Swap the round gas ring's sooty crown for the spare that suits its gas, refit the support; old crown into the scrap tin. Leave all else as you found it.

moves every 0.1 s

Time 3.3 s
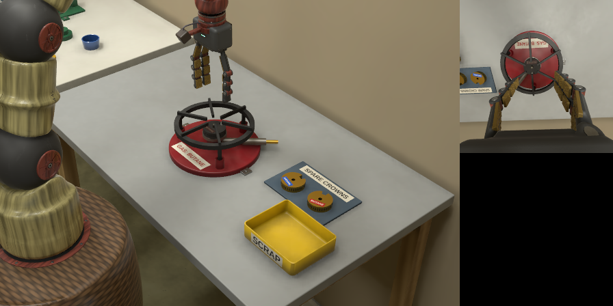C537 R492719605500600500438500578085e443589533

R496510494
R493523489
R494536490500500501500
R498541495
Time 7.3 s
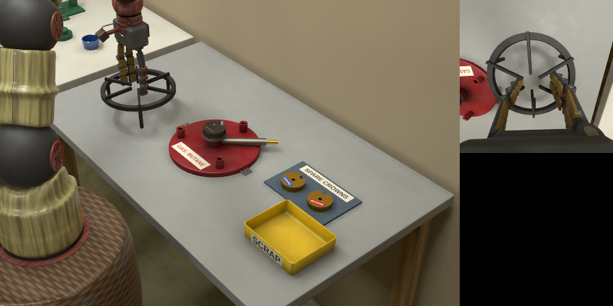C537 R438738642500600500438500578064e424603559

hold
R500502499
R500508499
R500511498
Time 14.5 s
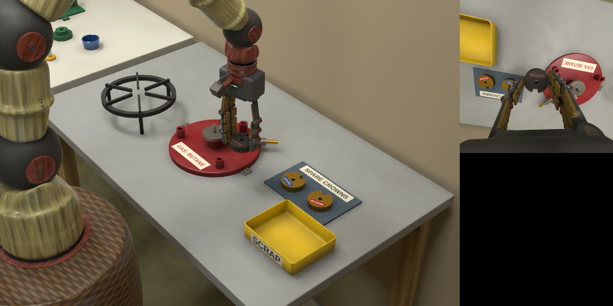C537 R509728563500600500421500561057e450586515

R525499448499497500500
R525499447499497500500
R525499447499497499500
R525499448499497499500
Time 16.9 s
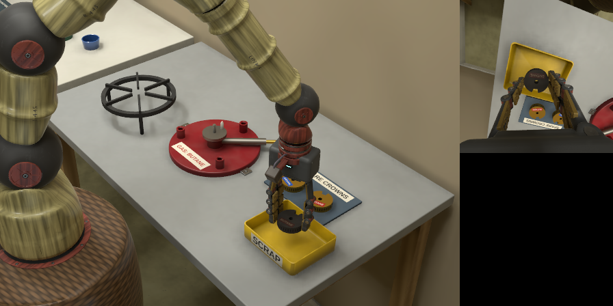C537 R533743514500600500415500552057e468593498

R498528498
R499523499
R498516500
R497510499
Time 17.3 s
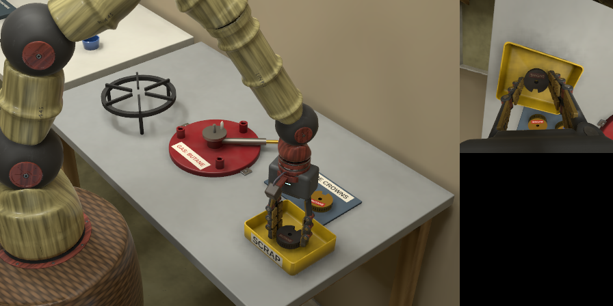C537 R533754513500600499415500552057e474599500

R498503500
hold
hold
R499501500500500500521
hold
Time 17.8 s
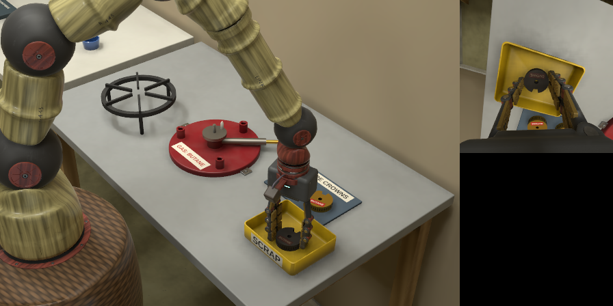C537 R533755514500600499415501552057e474599500

hold
hold
hold
R498497499
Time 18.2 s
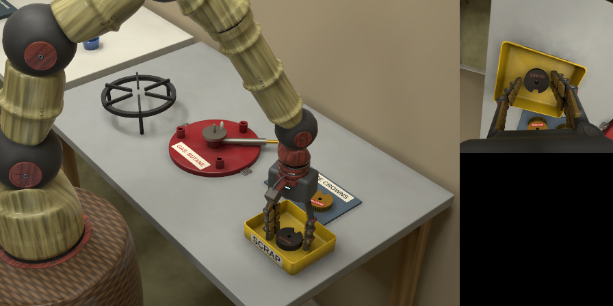C537 R533756514500600499415500552073e475600500

hold
hold
hold
hold
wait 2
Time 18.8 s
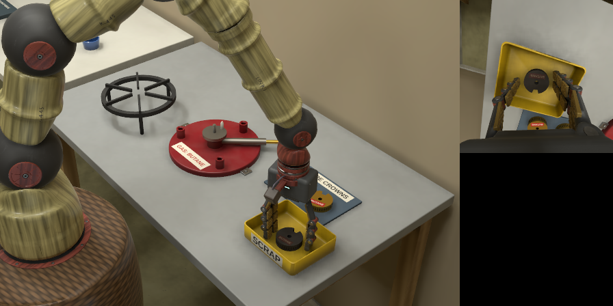C537 R533755513500600499415500552078e475600500

hold
hold
R498481500
R500465501500499500500
R506454511500494500500
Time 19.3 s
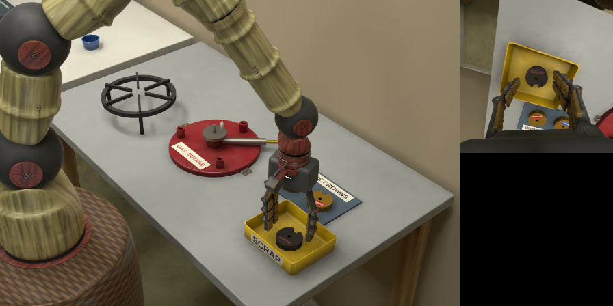C537 R533747514500600499414500551078e471596499

R512458522500488500500
R523469537500484500500
R529484546500483500500
R532497551500482501500
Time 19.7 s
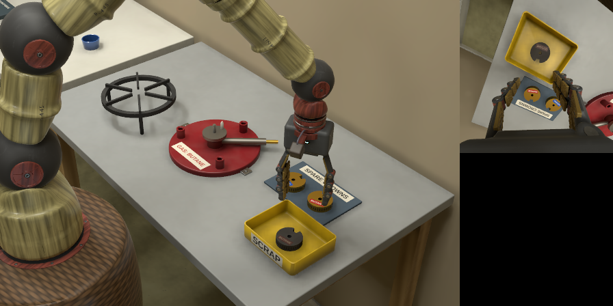C537 R541737526500600499406501534078e470594504

R530503549500483500500
R523509539501485500500
R515513527501488499500
R507510514501493499500
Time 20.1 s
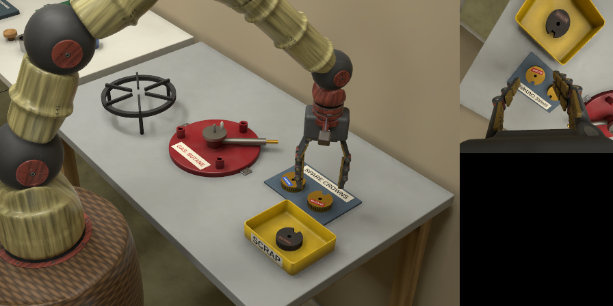C537 R552742544499600499401499512078e479602513

hold
hold
hold
R499508499
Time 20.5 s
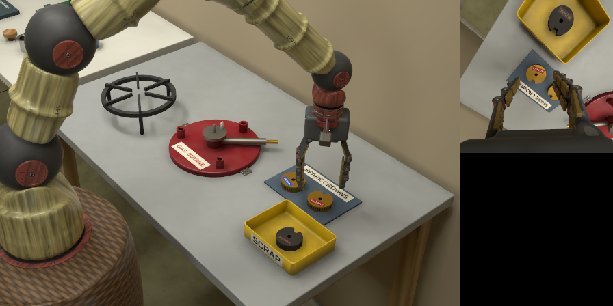C537 R553742544500600499401500511078e479603513

R499518499
R498524499
R499521500
R498517499
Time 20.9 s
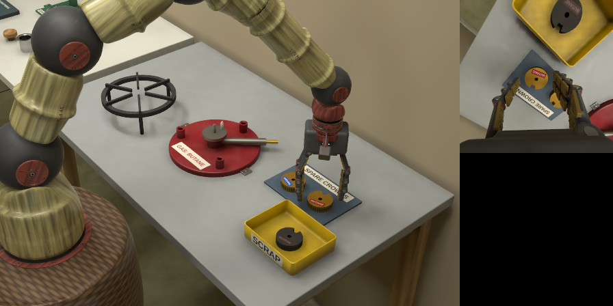C537 R553752544500600499401500511078e483608515

R498512499
R498505499
hold
R499498500
hold
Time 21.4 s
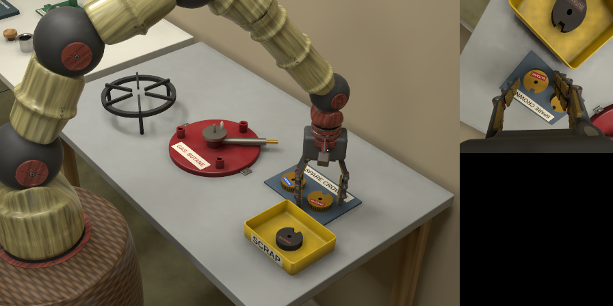C537 R553754544500600500401500511078e484610515

R499498500500500500469
hold
hold
hold
hold
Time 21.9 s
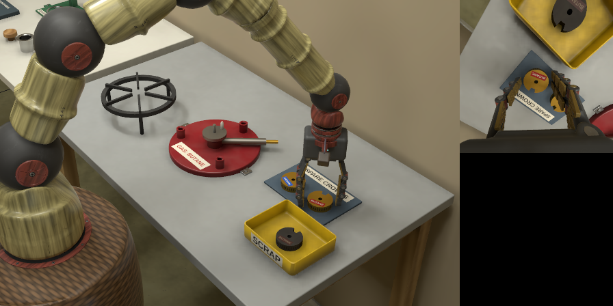C537 R553754544500600499401500511068e484610515

hold
hold
hold
hold
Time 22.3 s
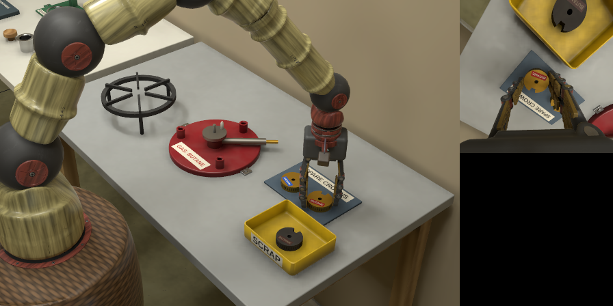C537 R553754544500600499401500511057e484610515

hold
R499496500
R499483500
R498467501501501499500
R495451503501503499500
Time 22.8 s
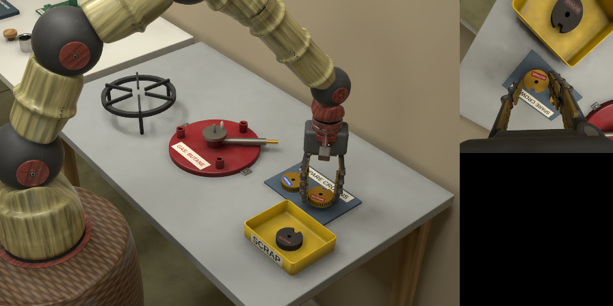C537 R553749544501600500401501512057e482606514

R488446507500505500500
R479451518499506501500
R469464528499506501500
R462478535500506501500
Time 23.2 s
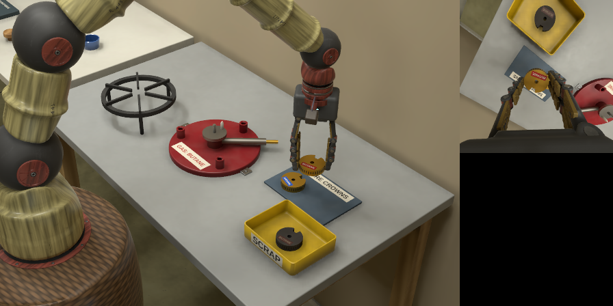C537 R545730550501600500402501519057e470596514

R457489538500506500500
R456496538501506500500
R455498539501506501500
R455498539501506501500
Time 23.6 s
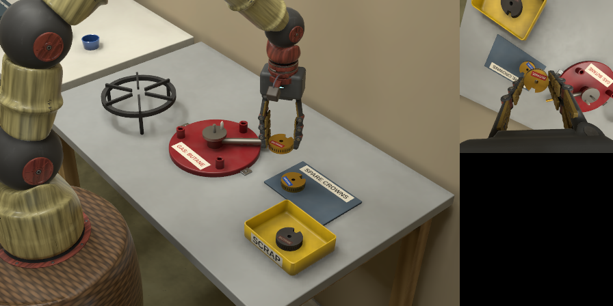C537 R528728566501600500404501528057e460592519

R456498539500506501500
R456499538500506501500
R456499538501506501500
R456499538501506501500
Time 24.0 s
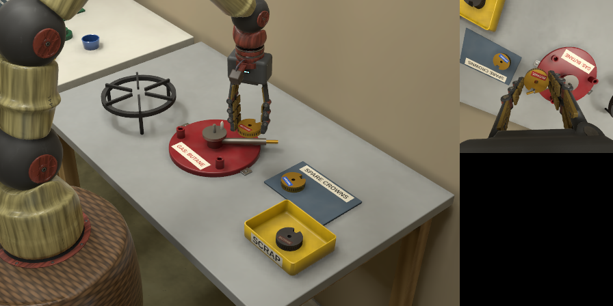C537 R511728582501600499407501536057e453591526

R456500538501506501500
R458504536501506501500
R463509533501505500500
R476513522
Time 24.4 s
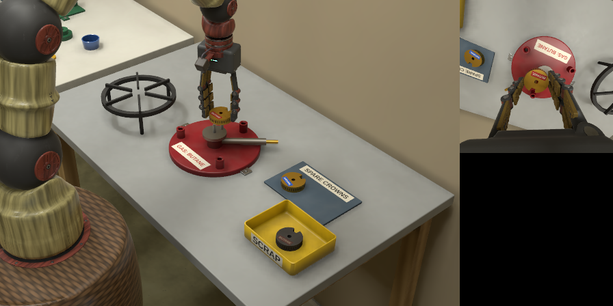C537 R494730597501600499410501543057e446592533

R488515511501501501500
R497510502
hold
hold
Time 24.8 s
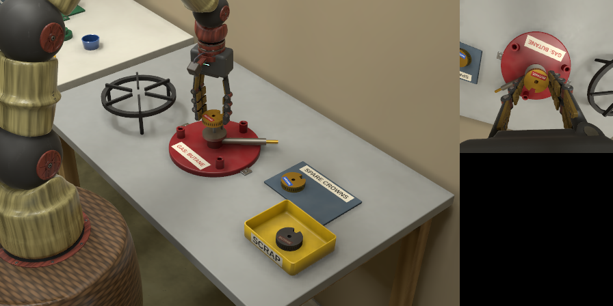C537 R491734600500600500410500544057e447594536

hold
hold
hold
R501498498
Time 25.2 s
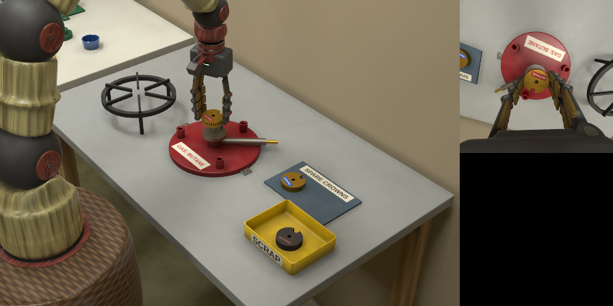C537 R491734600500600500410500544057e447594536

hold
R501498498
hold
hold
R501505498
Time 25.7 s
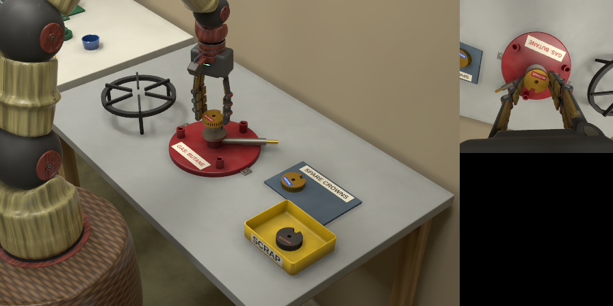C537 R491734600500600500410500544057e447594536

R501511498
R501514498
R501513499500501500500
R500512498
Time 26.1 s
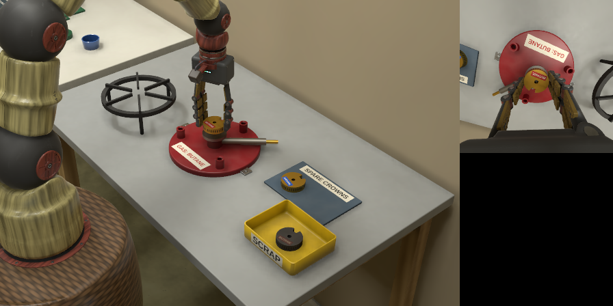C537 R492740600500600499410500544057e449597538

R500510498
R500505498
hold
hold
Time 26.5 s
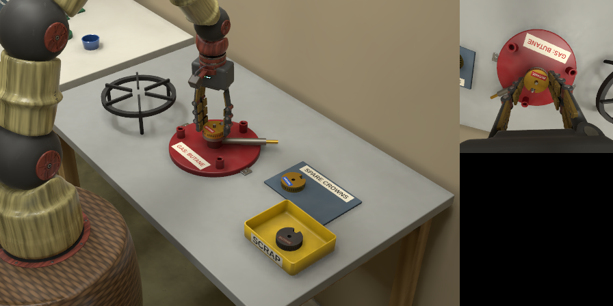C537 R492743600500600500411500545057e449598539

R500500499500500500528
hold
hold
hold
hold
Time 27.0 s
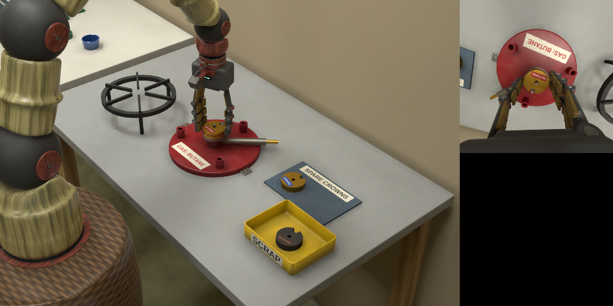C537 R492743600500600499411500545063e450598540

hold
hold
hold
hold
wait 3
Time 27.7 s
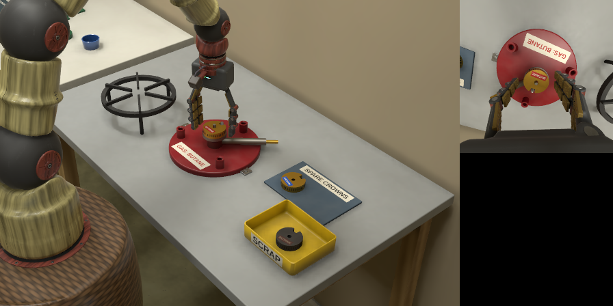C537 R492743600500600499411500545085e449598539

R500484499
R498470500500501500500
R489460507500504500500
R478463515500507500500
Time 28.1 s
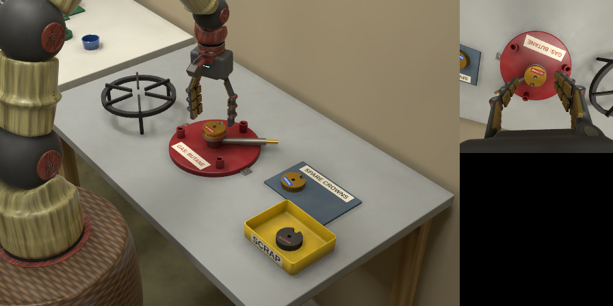C537 R490734601500600500412500547085e446594536

R467473525500509500500
R461484530500510500500
R457494532500509501500
R458497533501509501500
